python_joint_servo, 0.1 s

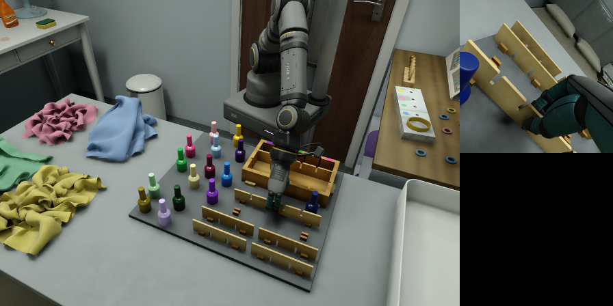R joints -52 32 -10 102 -41 19 65, 456 328 823, -1 -1 -100, 96 27 -1, 1, tips 13 34 105, 18 47 105, 3 47 105. Torso joints 472. Base. Camera 948 589 1439, -59 -50 -64, -65 76 1
arm.servo_j([-0.909, 0.551, -0.170, 1.778, -0.713, 0.329, 1.141])
arm.gripper.move(0.001)
arm.move_thumb(0.013, 0.034, 0.105)
arm.move_index(0.018, 0.047, 0.105)
arm.move_middle(0.003, 0.047, 0.105)
torso.move(0.472)
base.move(0.000, 0.000, 0.000)

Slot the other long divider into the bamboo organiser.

arm.servo_j([-0.847, 0.465, -0.095, 1.762, -0.649, 0.423, 1.032])
arm.gripper.move(0.000)
arm.move_thumb(0.013, 0.039, 0.103)
arm.move_index(0.017, 0.044, 0.105)
arm.move_middle(0.003, 0.046, 0.105)
